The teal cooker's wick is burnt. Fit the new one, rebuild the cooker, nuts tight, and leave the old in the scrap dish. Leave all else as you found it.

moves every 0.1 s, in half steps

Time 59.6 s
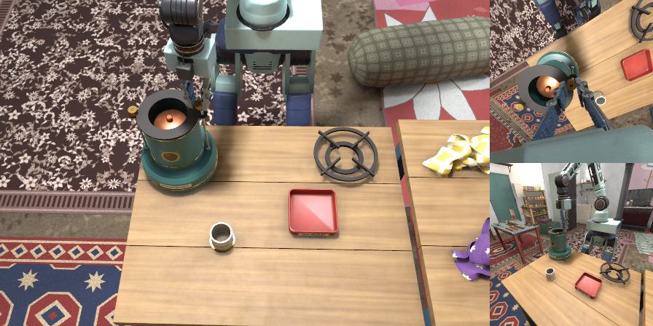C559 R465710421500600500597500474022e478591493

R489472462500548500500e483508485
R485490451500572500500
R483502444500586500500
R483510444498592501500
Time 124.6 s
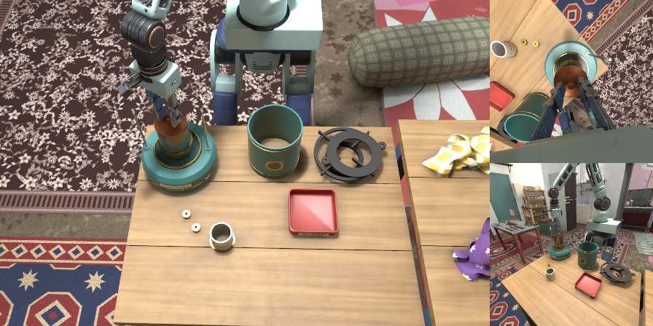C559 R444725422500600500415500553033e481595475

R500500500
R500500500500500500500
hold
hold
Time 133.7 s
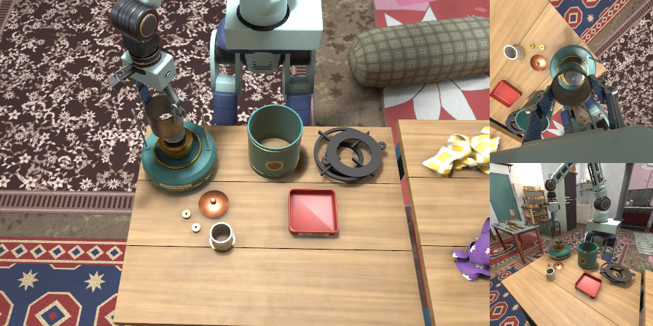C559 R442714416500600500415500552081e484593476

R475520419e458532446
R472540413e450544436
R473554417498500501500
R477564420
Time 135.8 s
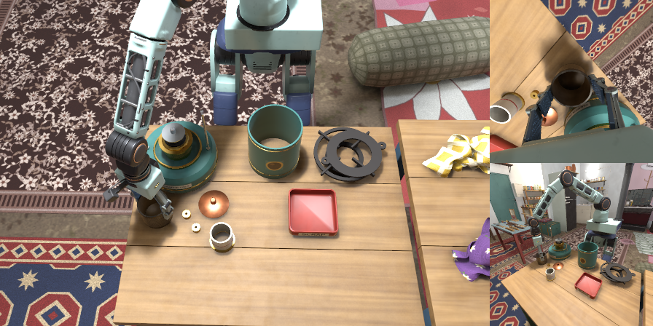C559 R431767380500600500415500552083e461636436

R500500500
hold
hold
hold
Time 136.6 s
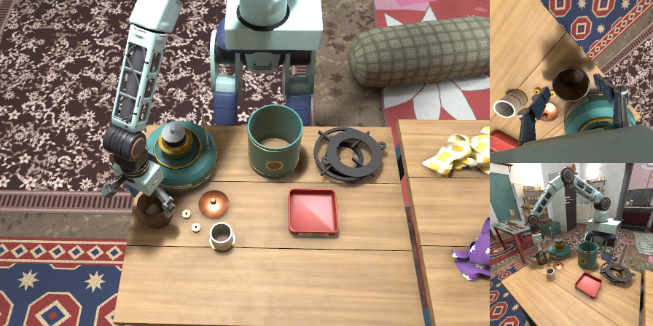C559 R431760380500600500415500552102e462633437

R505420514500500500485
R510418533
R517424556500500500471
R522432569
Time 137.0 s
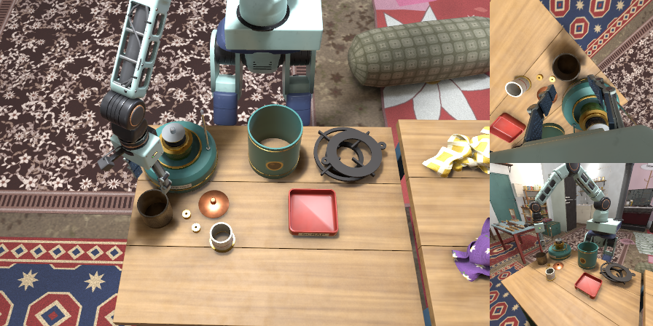C559 R434743389499600499415500552072e467618447

R524442576502500499478
R525448581
R527458583502500499475
R526464587
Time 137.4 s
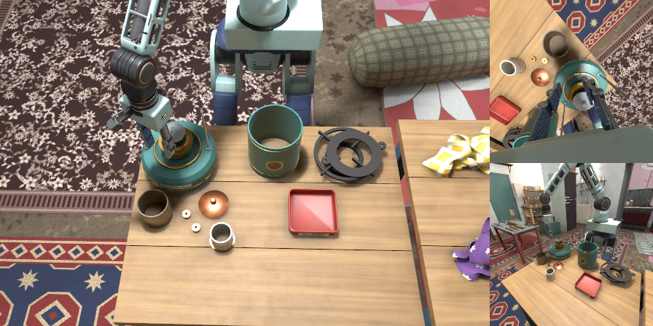C559 R439732407499600499415500552044e473604461

R525472582502500499482
R523484572
R518498552502500499496
R510508533
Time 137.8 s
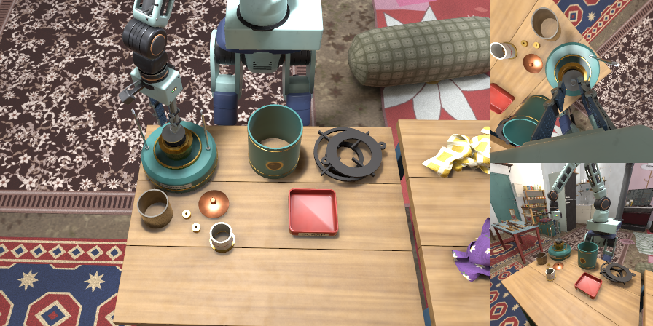C559 R444729421500600500415500552031e479597471

R504510516
R502506507
R500502502500500500500
hold
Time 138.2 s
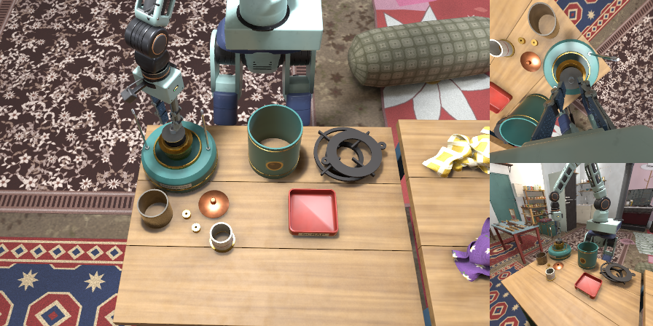C559 R444730423500600500415500552031e479596472

hold
R500500498
hold
hold
R500516500
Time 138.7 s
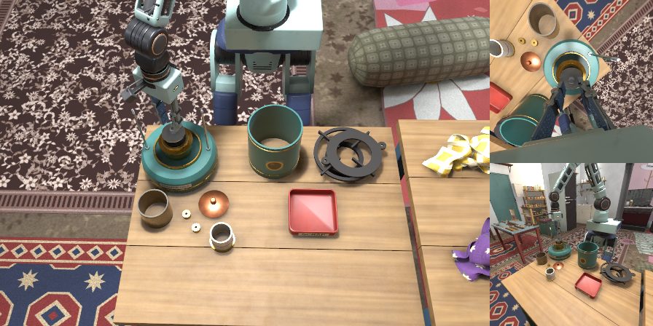C559 R444730422500600500415500552031e479596472

R500534498e479512486
R500538498
R500530500
R501518502
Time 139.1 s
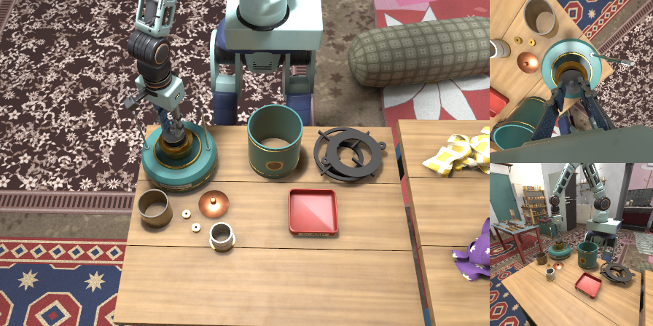C559 R444737422500600500415500552031e475599468

hold
hold
R500498500500500500469
hold
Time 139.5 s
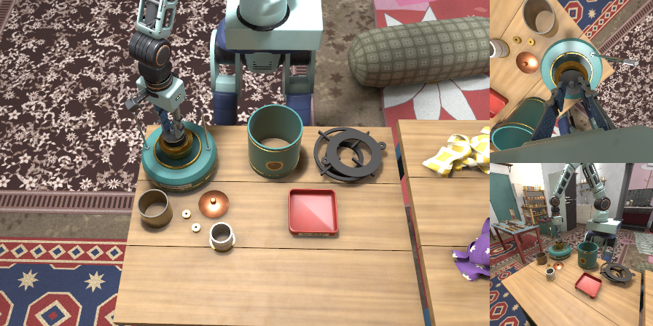C559 R445738422500600500415500552029e475599468

hold
hold
hold
hold
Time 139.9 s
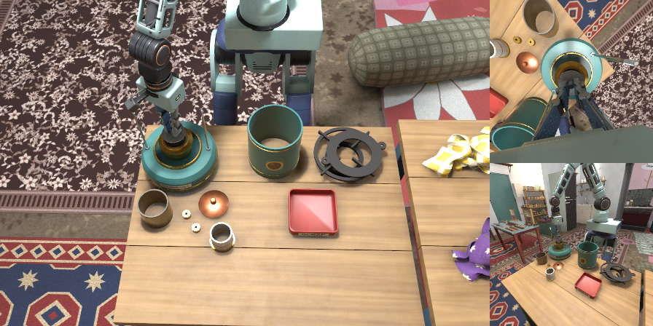C559 R445738422500600500415500552013e475599468

R500498500
R500484500
R500466500
R500448500
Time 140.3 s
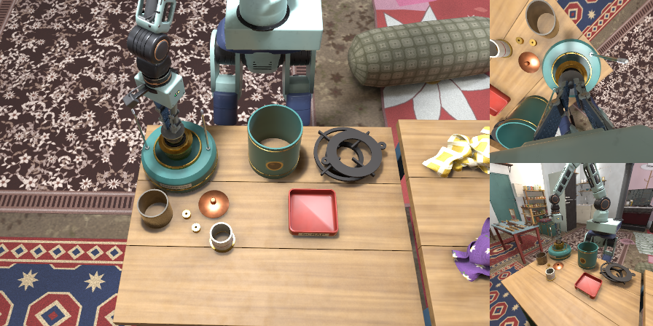C559 R444734422500600500415500552012e477598470

R500436500
R504420499
R509408498
R518404494
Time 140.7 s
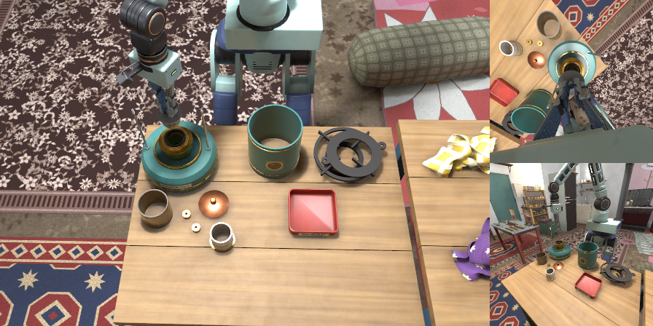C559 R446714422500600500415500552012e485592479

R527404490
R541410485
R556420481
R572446475
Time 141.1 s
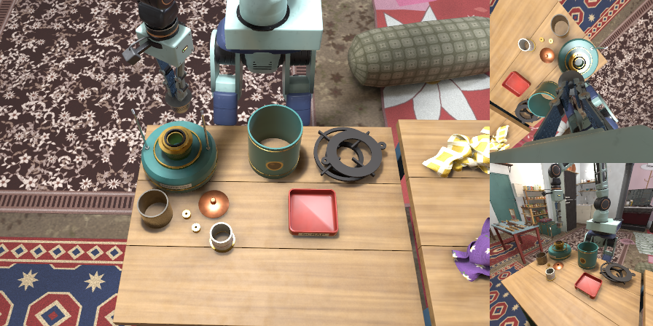C559 R456696418499600500415500552012e494589487

R584472469
R588506468
R585536472
R577560474
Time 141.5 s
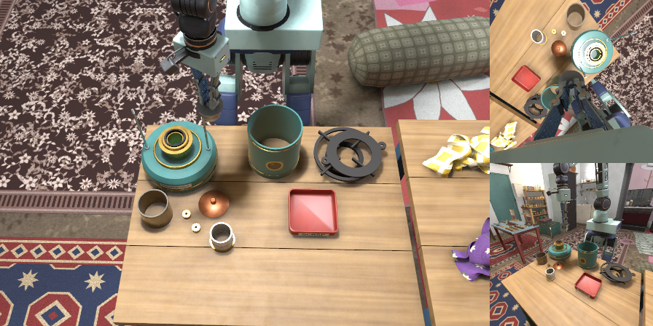C559 R475699411500600500415499552012e498588487

R564576477
R550588482
R536592486
R523598491
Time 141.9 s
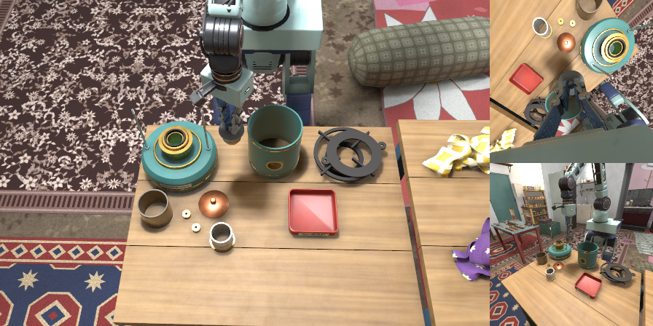C559 R485716408500600501415499552012e495592476

R512600495
R502604499e471534433
R500602500e472538431
R500602500e479544429
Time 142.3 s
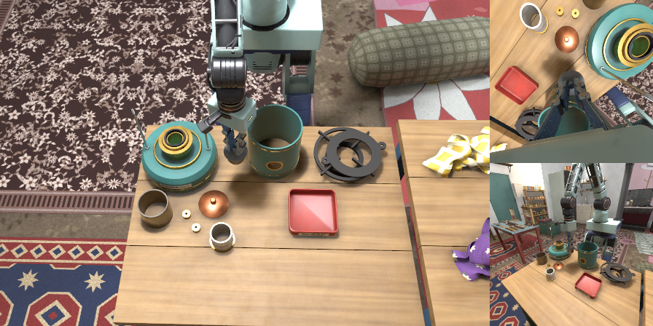C559 R486742407500600501415500552012e489599460

R500598498e487548429
R500588500e491548436
R498572500
R500554502
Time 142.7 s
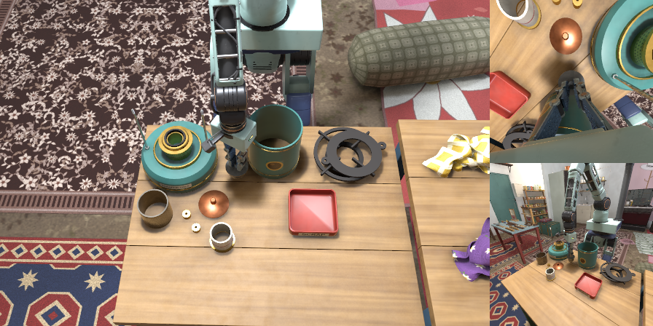C559 R486760407500600501415500552012e486610446

R500542500
R500532500
R500524500
R500512500
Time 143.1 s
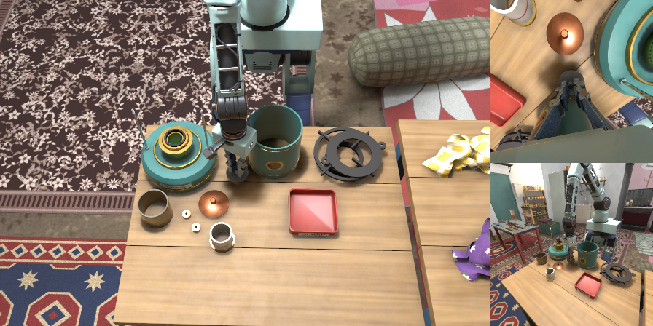C559 R486766407500600500415500552013e487615440

hold
hold
R500500500
hold
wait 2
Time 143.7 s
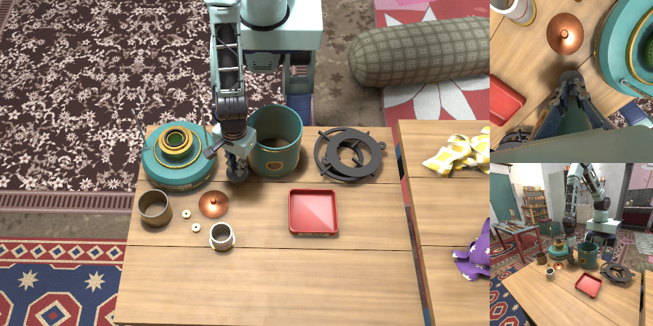C559 R486766407500600500415500552012e487615440

R500500500500500500518
hold
hold
hold
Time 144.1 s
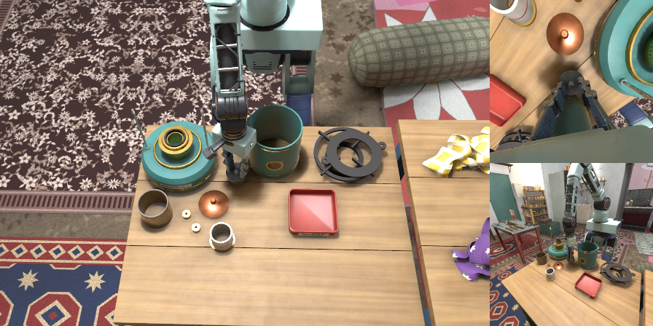C559 R486766407500600500415500552031e487615440

hold
hold
R500494500
R500480500
R500460500
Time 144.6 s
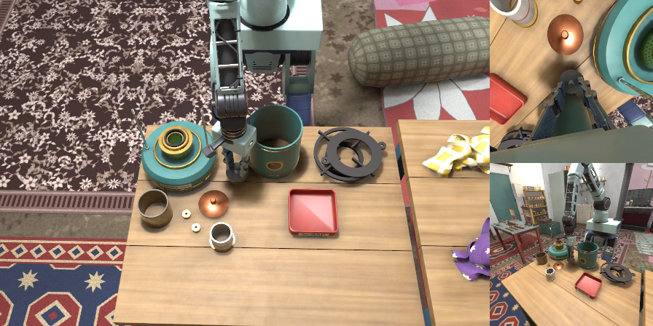C559 R486763407500600500415500552031e487613442

R500434500
R500412502500500500509
R500400502
R500398500500500500518
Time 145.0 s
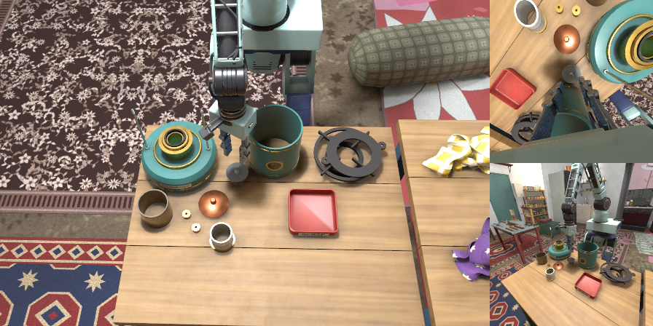C559 R486746407500600499415500552036e488602455

R500398500
R495396503502500500509
R488396505
R475402508502500499511
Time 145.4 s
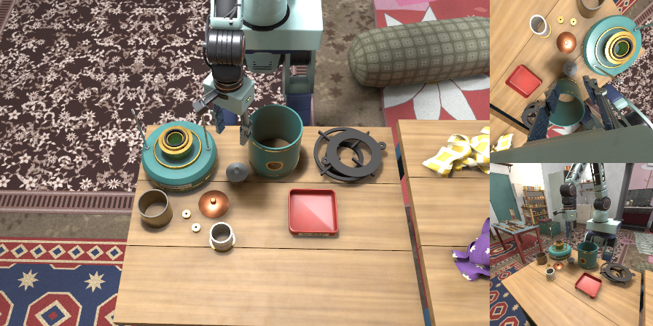C559 R484721408499600500415500552059e493593472

R460408513
R444418519500500500512
R428432523
R417454529502500500512
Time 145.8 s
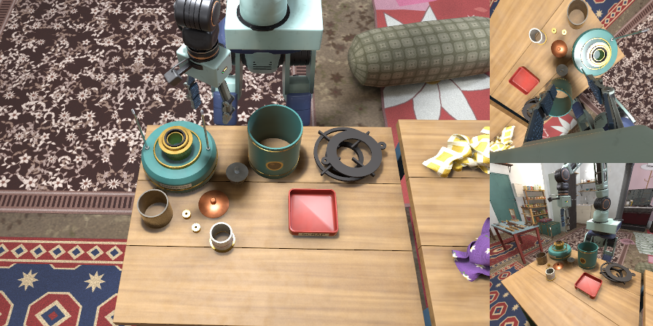C559 R473706412500600499415500552075e496589484

R408480531
R405508532502500500511
R414540530
R428564523500500500512
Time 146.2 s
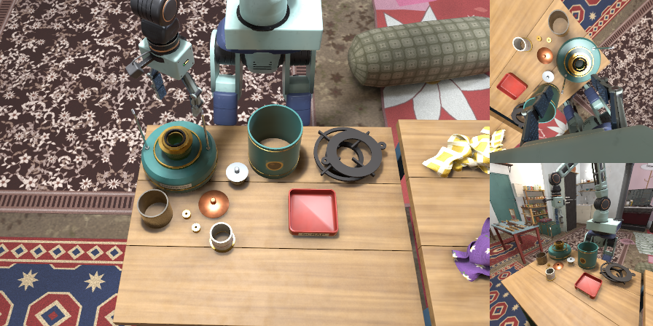C559 R454707419500600500415500552092e491590483

R446580517
R462594513500502502512e446524462
R480600505
R491596502500500502505
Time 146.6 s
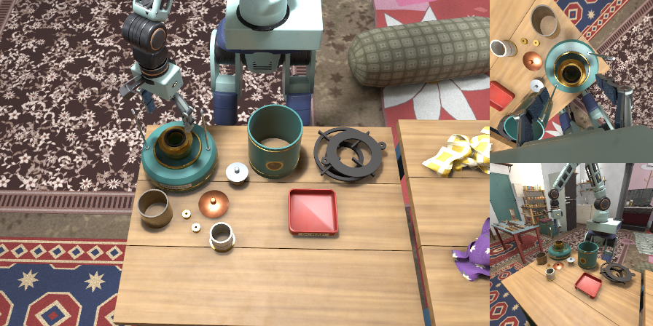C559 R444729422501600500415500553111e479595474

R498586500
R500570500
R500548500
R502530500
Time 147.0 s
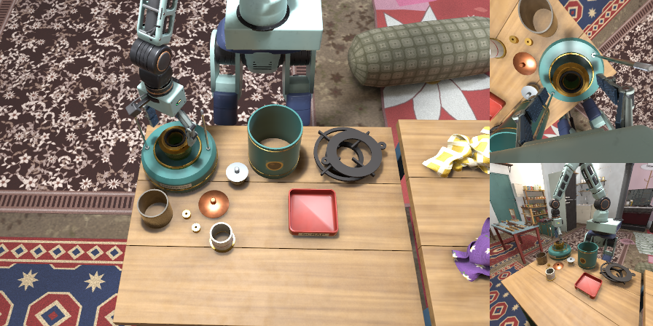C559 R444743422500600500415500552112e473601466

R502514500
hold
hold
R500516498
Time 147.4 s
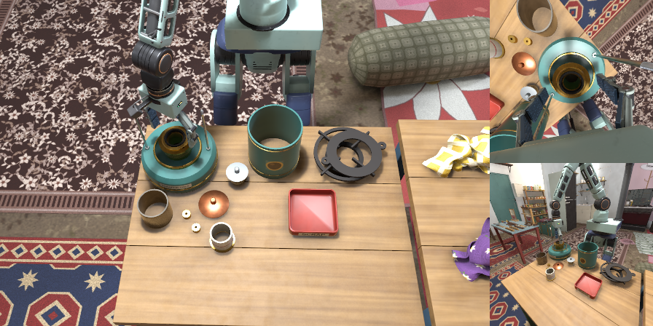C559 R444744422500600500415500552112e472602465

R500534498
R500538498
R500532500
R500518500
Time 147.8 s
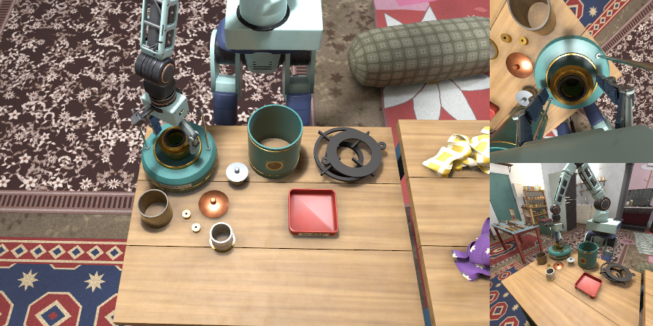C559 R445752422500600500415500552112e469606460

hold
hold
R502500500500500500474
hold
hold
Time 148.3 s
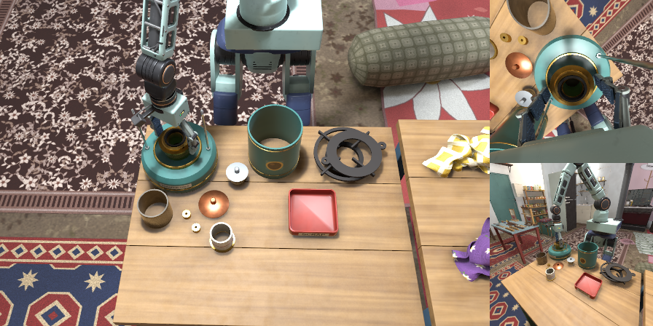C559 R445752422500600500415500552098e469607460

hold
hold
hold
R500496500
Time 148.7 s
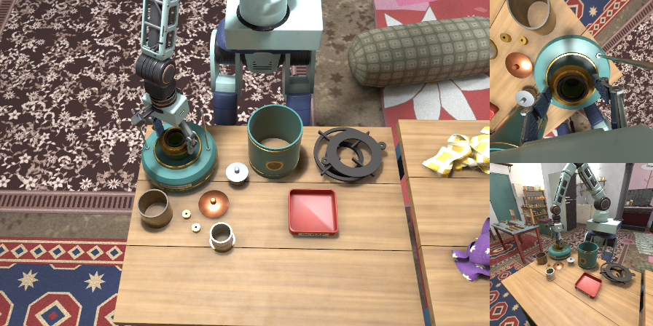C559 R445752422500600500415500552093e469607460

R500482500
R500464500
R500446500
R500434500
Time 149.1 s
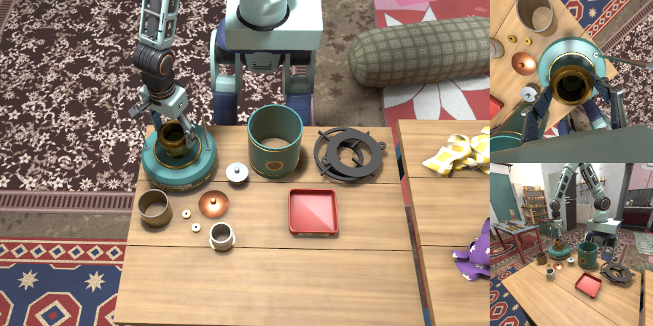C559 R445743422500600500415500552093e472603464

R500428500
R500424500
R500410500
R502398500
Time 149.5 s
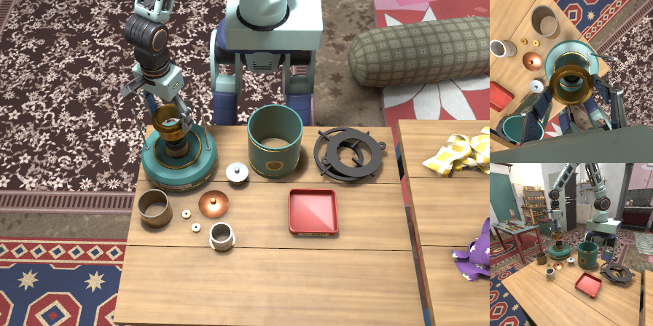C559 R445725422500600500415500552093e480595474

R507394496
R517394488
R533406475
R550424463
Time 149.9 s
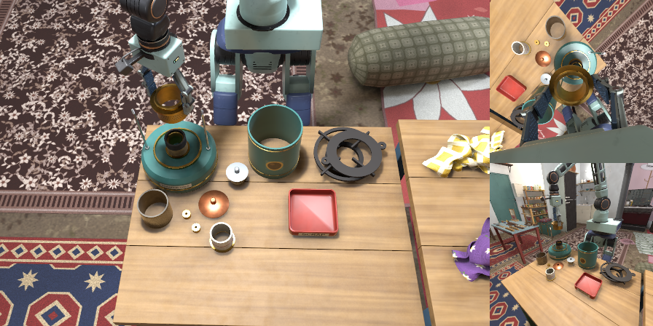C559 R450703418500600500415500552093e490590483

R566456451
R578488443
R581520440
R579540441
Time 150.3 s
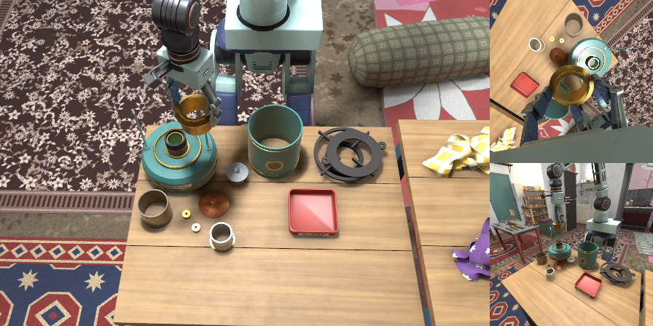C559 R467702406500600501415499552093e493591480

R574556444
R568568449
R564576452e486526439
R558580457
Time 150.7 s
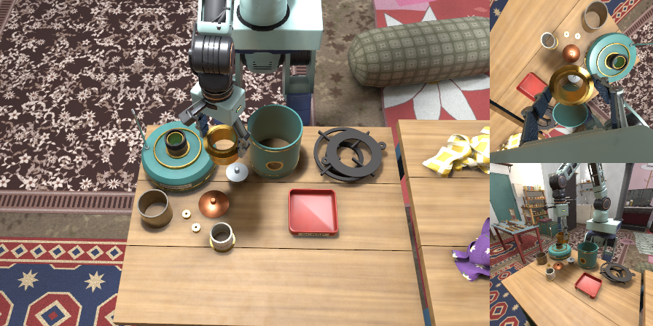C559 R482718394500600501415499552093e491596467

R553588462
R548590465
R541594469
R535598474
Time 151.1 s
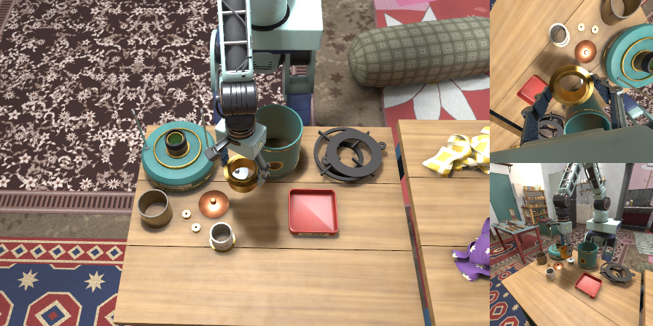C559 R492739387500600501415499552093e490605451

R530602479
R523600481
R514594487
R508582494
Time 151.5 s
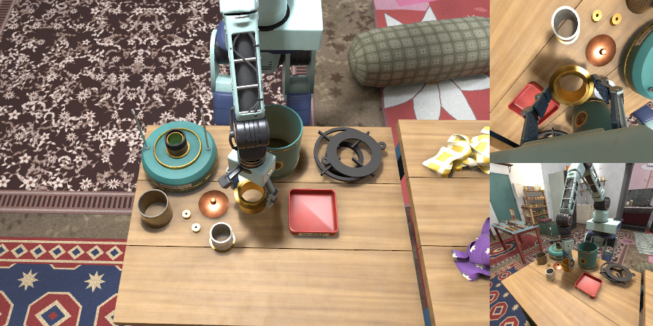C559 R497760383500600501415499552093e492618436

R502562499
R500544500
R500532500
R500524500
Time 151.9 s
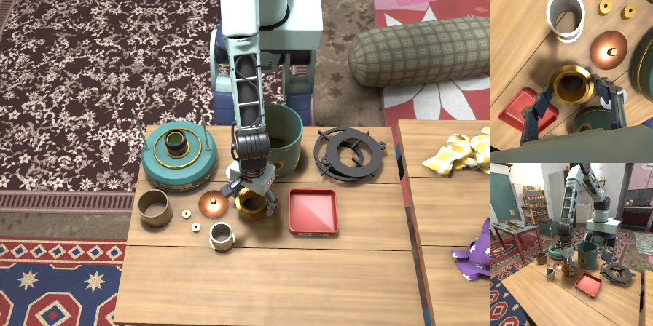C559 R497769383500600500415500552093e493625430

R500514500
hold
hold
R500500500
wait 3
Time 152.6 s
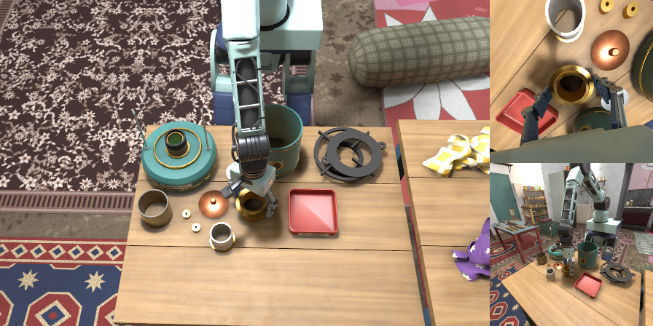C559 R497771383500600501415500552093e493626429

R500500500500500500519
hold
hold
hold
